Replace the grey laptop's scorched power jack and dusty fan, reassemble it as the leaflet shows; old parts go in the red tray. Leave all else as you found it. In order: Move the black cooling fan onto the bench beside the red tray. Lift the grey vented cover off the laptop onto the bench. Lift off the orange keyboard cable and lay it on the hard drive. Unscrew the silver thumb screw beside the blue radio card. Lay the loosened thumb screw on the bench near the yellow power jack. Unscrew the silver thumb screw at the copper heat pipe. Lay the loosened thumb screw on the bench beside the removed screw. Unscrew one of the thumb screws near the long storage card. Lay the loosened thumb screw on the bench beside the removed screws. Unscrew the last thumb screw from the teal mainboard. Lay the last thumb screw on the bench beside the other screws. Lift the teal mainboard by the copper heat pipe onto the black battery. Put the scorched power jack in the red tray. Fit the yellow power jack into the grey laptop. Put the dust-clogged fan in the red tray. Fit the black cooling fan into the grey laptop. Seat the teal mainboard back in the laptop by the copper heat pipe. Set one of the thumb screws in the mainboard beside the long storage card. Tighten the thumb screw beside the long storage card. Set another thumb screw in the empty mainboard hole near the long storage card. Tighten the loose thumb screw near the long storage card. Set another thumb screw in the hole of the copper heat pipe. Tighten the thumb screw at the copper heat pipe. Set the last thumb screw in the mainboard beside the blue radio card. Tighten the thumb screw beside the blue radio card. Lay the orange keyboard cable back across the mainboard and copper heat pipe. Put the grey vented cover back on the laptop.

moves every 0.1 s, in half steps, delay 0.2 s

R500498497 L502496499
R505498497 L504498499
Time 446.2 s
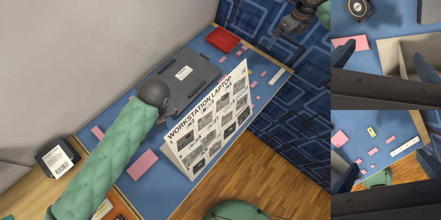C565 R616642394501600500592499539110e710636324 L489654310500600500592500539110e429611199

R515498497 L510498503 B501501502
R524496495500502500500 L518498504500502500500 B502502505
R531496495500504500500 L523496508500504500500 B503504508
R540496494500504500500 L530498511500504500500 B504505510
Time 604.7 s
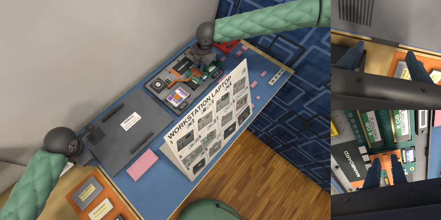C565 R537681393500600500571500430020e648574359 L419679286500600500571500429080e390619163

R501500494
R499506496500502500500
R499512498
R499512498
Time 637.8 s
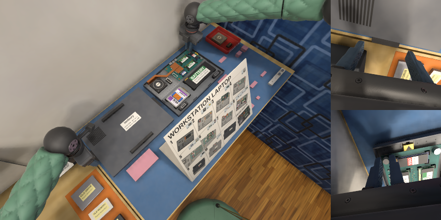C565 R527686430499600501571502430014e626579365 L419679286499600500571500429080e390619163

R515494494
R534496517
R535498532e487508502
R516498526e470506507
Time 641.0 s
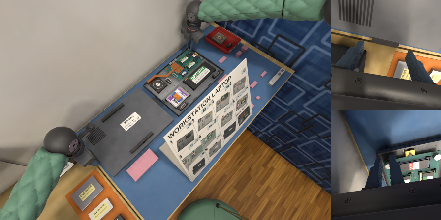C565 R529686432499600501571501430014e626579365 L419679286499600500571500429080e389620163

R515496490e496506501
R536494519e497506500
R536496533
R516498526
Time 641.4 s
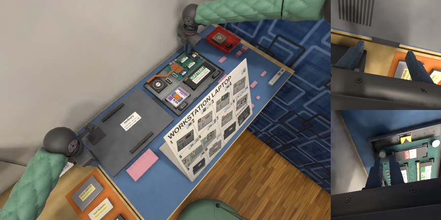C565 R525686427499600501571502430014e626578365 L418679286500600500571500429080e390620163

R488496504
R465496476
R464496464
R485494469
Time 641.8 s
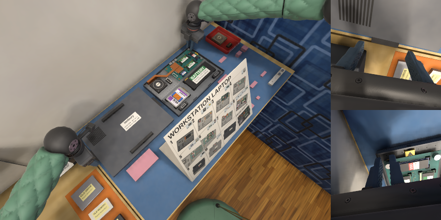C565 R529686433499600501571502430014e626579365 L419679286499600500571500429080e390620163

R512494489
R532496514
R536496523
Re481502504
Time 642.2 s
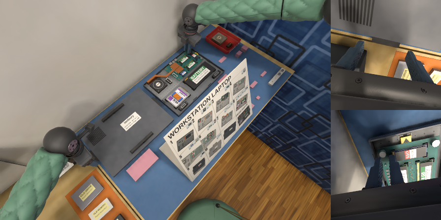C565 R525685427499600501571502430014e626579365 L419679286500600500571500429080e390620163

hold
R504496492
R505498494
R503498498
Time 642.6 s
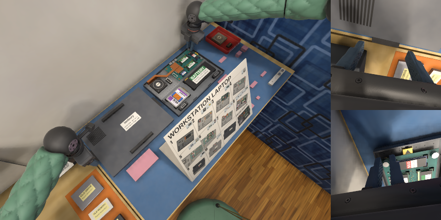C565 R529685431498600502571503430015e628578365 L419679286499600500571500429080e390619162

R496498505
R483498500
R469496480
R471496469
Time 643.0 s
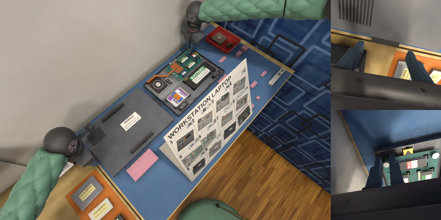C565 R529685432498600502571502429014e627578365 L419679286499600500571500429080e390619163

R487496472
R513496491
R534496517
R535496529
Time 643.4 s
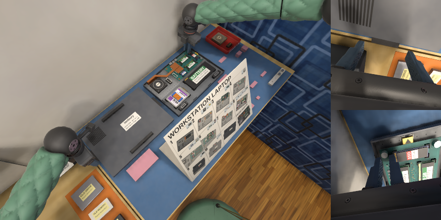C565 R525686427499600501571502430014e625579365 L419679286500600500571500429080e390619163

R516496523
R490494503
R468494479e455502510
R470496468e464500508
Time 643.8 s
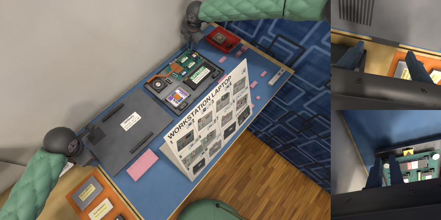C565 R529686432498600501571502430014e627579365 L419679286499600500571500429080e390619163

R486494473e481504504
R511496492e497510500
R532496517e499514498
R531496527e488514501
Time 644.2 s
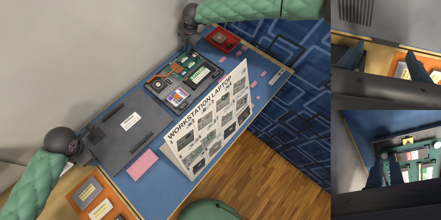C565 R525686428499600501571501430014e625578365 L419679286500600500571500429080e390619163

R514496520e472508505
R488496501
R468494479
R468494469
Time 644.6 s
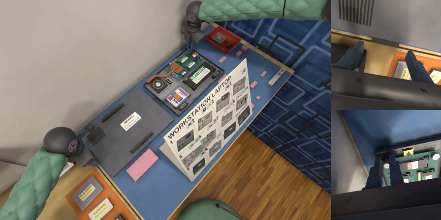C565 R529686432498600501571502430014e626579365 L419679286499600500571500429080e389620163

R484494474
R503496490500494500500
R515498507500482500500
R514498512500456500500
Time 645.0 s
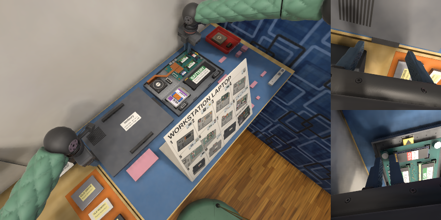C565 R525685428499600501571502430014e625579365 L419679286500600500571500429080e389620163

R507496507502420499500e480508502
R502494499503412500500e476502505
R499494496503432500500
R500496497502458499500
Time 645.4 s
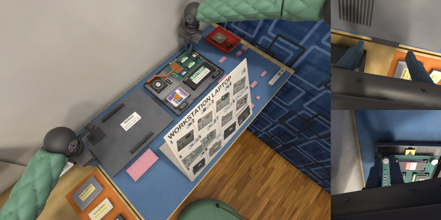C565 R527686430499600501591501458014e626579365 L419679286499600500571500429080e389620163

hold
R500496497500496500500
R500496497
R500496497500500500486
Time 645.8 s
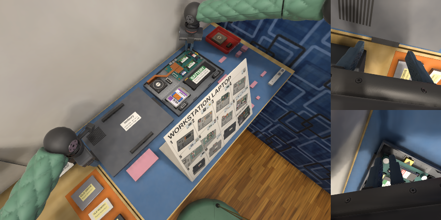C565 R527686430499600501600501492014e626579365 L419679286499600500571500429080e390619163

R500494497
hold
hold
hold
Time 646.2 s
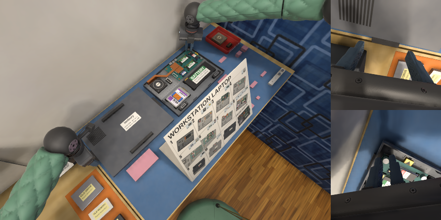C565 R527686430499600501600501492011e626579365 L419679286499600500571500429080e390619163

hold
R500494497500526500500
R500494497500570500500
R500494497498600501500e476506505
R500494497498610501500
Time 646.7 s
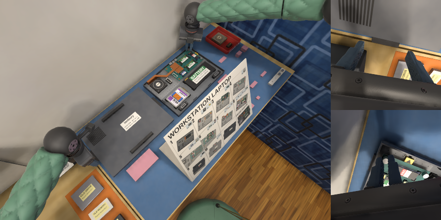C565 R527686430499600501597501477010e626579365 L419679286499600500571500429080e390619163

R500494497500592500500
R500494497500560500500
R500494497501530502510
R500494497501514502504
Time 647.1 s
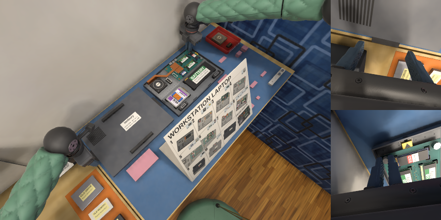C565 R527686430499600501560501420010e626579365 L419679286499600500571500429080e390620163

R500494497500504500500
hold
R499492496e478502504
R500488497e476496505
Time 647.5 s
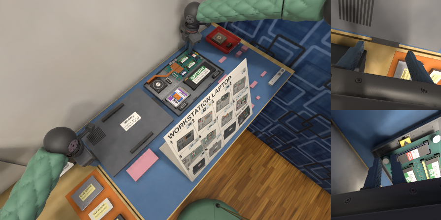C565 R527686430499600501552502415018e626579365 L419679286499600500571500429080e390620163

R503486493e481500504
R507490485e491506501
R508498484
R506502491
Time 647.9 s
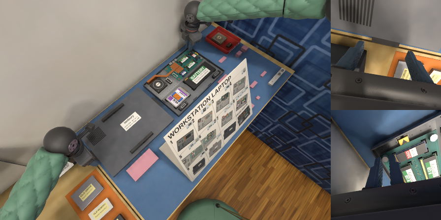C565 R527684429499600501552502415014e626577365 L419679286499600500571500429080e390619163

R502504496
hold
hold
hold
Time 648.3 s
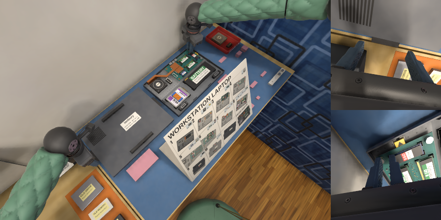C565 R528685428499600501552502415014e628578365 L419679286499600500571500429080e390619163

R498488497
R504478495500500500505
R528466487500498500500
R557460476
R580472467500496500500
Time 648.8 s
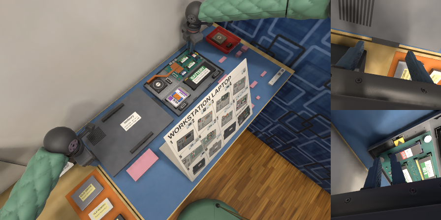C565 R528683428499600501552502415018e628577365 L419679286500600500571500429080e390619163

R596486463500494500500e568492478
R603494461500494500500e572492473
R601496459500494500500e574494469
R603498458499494498500e572496466
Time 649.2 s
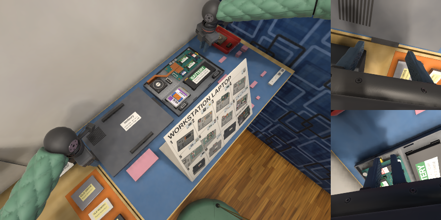C565 R547678421499600502555502417019e646574360 L419679286499600500571500429080e390619163

R603498461499492498500
R603494461499494498500
R604500460499494498500
R603496461500494500500
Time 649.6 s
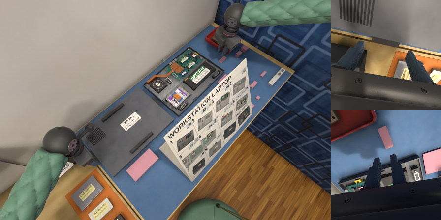C565 R567678414499600501559502419019e666572350 L419679286499600500571500429080e390619163

R604496460498494501500
R603496458497494500500
R600496461499494498500
R603496461500494500500
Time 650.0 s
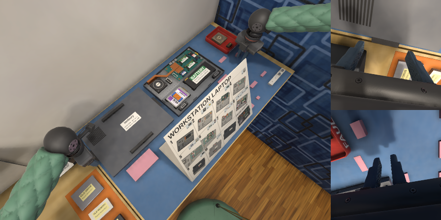C565 R593678405499600501563501422019e685570338 L419679286499600500571500429080e390620163

R601498459500494500500e554494442
R603496461499494498500e552496438
R604496460499494498500e549494438
R603496461500494500500e545490439
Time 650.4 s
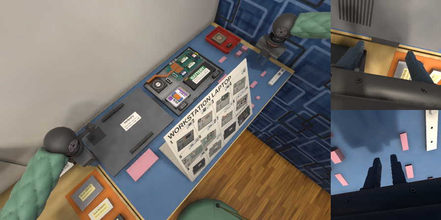C565 R615679397500600500567501425019e699568323 L419679286500600500571500429080e390620163

R595502461500492500500e539492445
R568520471
R542534483
R515524494
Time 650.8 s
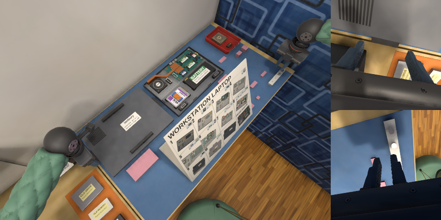C565 R636679390499600500571501429019e712566308 L419679286499600500571500429080e390620163

hold
hold
hold
R501508494
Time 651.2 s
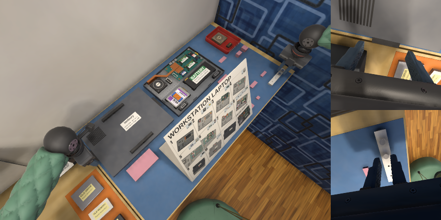C565 R640684389500600500571500429019e713565306 L419679286500600500571500429080e390620163

R499520496502500499500
R499522498
R500516500
hold
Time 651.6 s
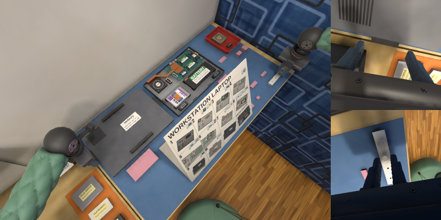C565 R640687388500600500571500429019e712565307 L419679286499600500571500429080e390620163

R500498497
R499496496500500500481
hold
hold
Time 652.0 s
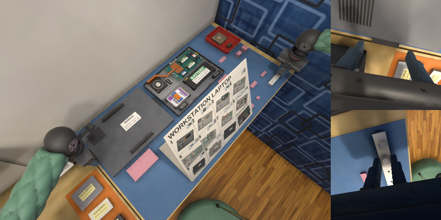C565 R640689389500600500571500429019e711565309 L419679286499600500571500429080e390620163

hold
hold
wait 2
R500484497
R499470498
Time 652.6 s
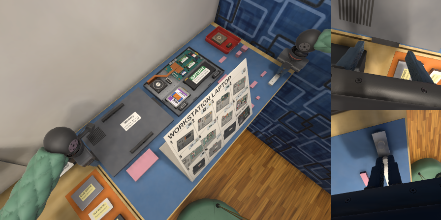C565 R640689389500600500571500429009e711565309 L419679286499600500571500429080e390620163

R489446498e505504494
R474430499e502506496
R444440501
R415468504
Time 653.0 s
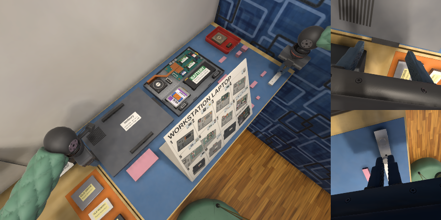C565 R639684389500600500571500429009e712565307 L419679286499600500571500429080e390620163

R397488507
R391494509
R393496508
R391496506
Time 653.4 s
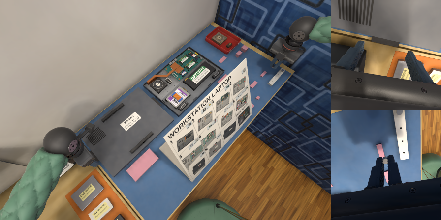C565 R622675390500600500571500429009e708566314 L419679286499600500571500429080e390620163

R392494504
R395494504
R393496505
R391496506
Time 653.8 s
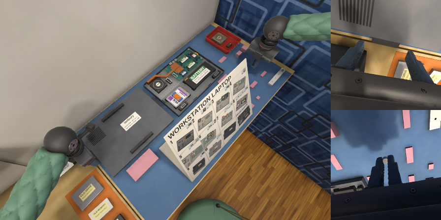C565 R599675392501600500570500429009e695568328 L419679286499600500571500429080e390620163

R394498507
R391498506e408506571
R393496505e406504565
R390490508501498502500
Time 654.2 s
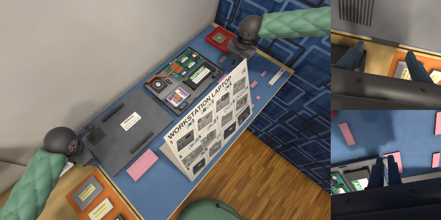C565 R575676394501600500570500429009e680571341 L419679286499600500571500429080e390620163

R390494505
R393496505
R393498505
R393496508
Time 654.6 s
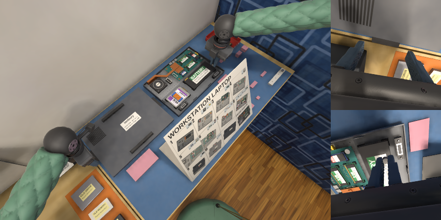C565 R554675395500600500571500430009e661572353 L419679286499600500571500429080e390620163

R393494508
R395496504e388510536
R395496504e383510532
R393496505e382510528
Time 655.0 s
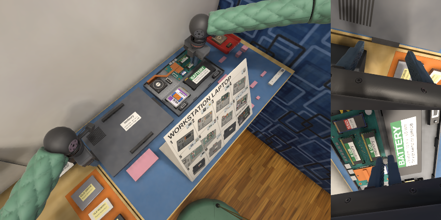C565 R530675397500600500571500430009e641575361 L419679286499600500571500429080e389620163

R403502505
R415508504
R442526502
R473540500
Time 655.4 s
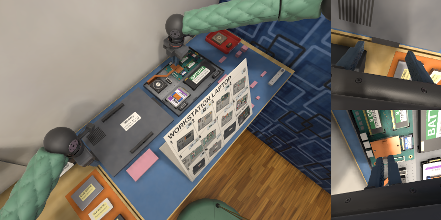C565 R505676399500600500571500430009e620576366 L419679286500600500571500429080e390620163

R492528499
R498508497500500500500
hold
hold
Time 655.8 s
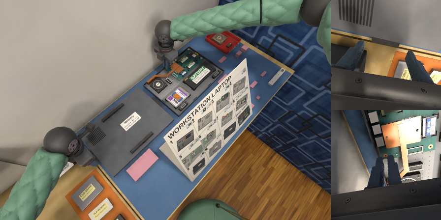C565 R497683399500600500571500430009e611580367 L419679286499600500571500429080e390620163

R500498497
R500500500
R500504500
R500506497
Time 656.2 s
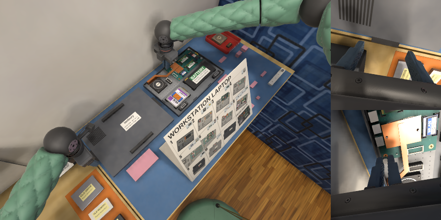C565 R496683399500600500571500430009e610580367 L419679286499600500571500429080e390620163

R502506496
R502508496
hold
hold
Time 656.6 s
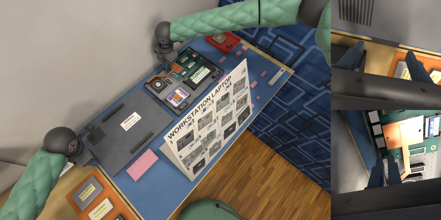C565 R496684399500600500571500430009e610581367 L419679286499600500571500429080e390620163

hold
R502496496e481500501
R502488496
R502486496
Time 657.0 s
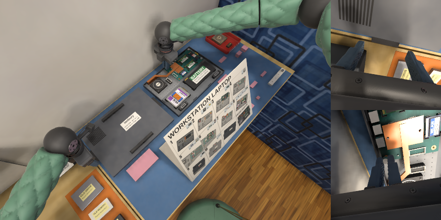C565 R496684399500600500571500430009e610581367 L419679286499600500571500429080e390620163

R502488496
hold
hold
R500502497
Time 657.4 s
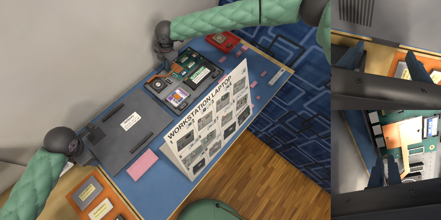C565 R497683399500600500571500430009e610579367 L419679286499600500571500429080e390619163

R499508498
R499510498
R500508497
hold
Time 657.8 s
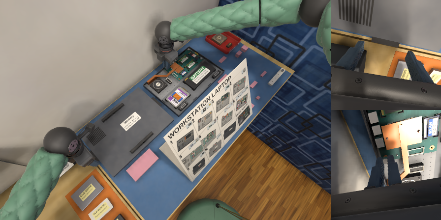C565 R497684399500600500571500430009e610580367 L419679286499600500571500429080e390619163

hold
hold
R499498498500500500510
R499498498500500500505
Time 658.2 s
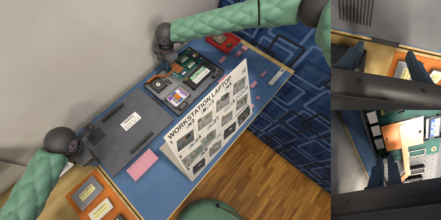C565 R497686399500600500571500430009e610581367 L419679286499600500571500429080e390619163

hold
hold
hold
hold
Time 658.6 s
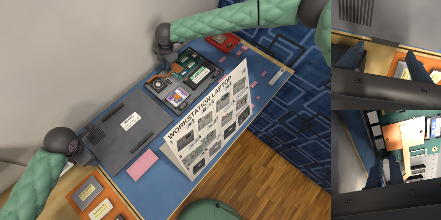C565 R496686399500600500571500430014e609581367 L419679286500600500571500429080e390619163

R502494496
R510496497
R514496500
R505498507
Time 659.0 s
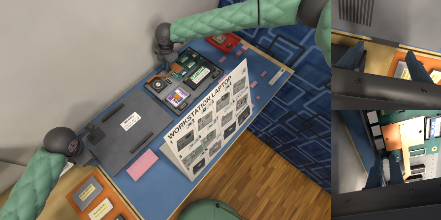C565 R497686399500600500571500430014e610581367 L419679286499600500571500429080e390619163

R493498507
R477496492
R470496475
R480496472
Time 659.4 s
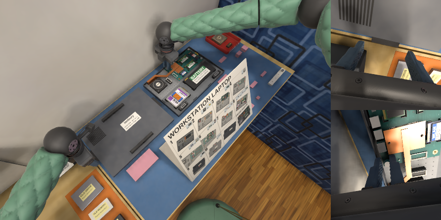C565 R497686401501600500571499430015e610581367 L419679286499600500571500429080e390619163

R500496480e488500501
R521496502
R528494519501500502500
R521494526
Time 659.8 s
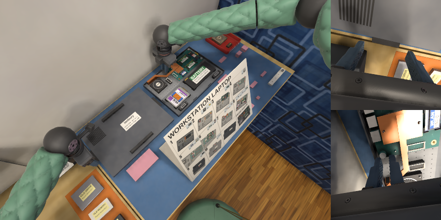C565 R495686396500600500571500430014e608581367 L419679286500600500571500429080e390619163

R499494516
R477496492
R468496476
R479496474
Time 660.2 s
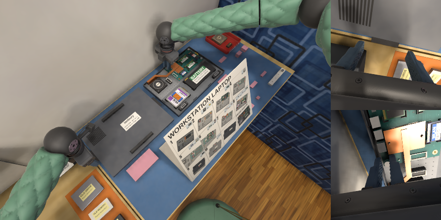C565 R497686401500600500571500430015e610581367 L419679286499600500571501429080e390619163

R500496480
R523496501e504500499
R531496520e504500499
R520496525
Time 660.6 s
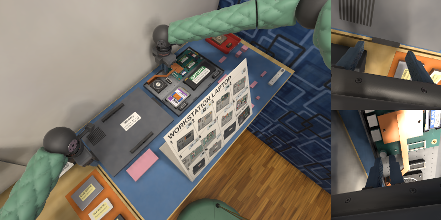C565 R495686396500600500571500430014e609581367 L418680286500600500571500429080e390620163

R499496516
R478496494
R468496476
R480496472
